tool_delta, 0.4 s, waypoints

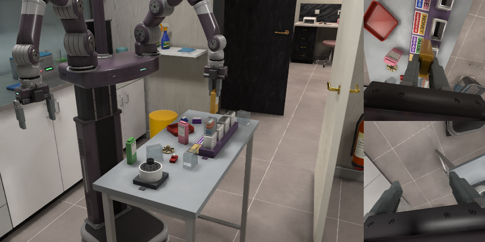R -492 433 1078, 0 100 0, 67 0 74, 94. L 146 465 1477, -1 100 0, 91 1 -41, 23. Base. Camera 696, 0 38 93, 100 1 0

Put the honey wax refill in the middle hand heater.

R500500500500500500500 L543535525499501502489
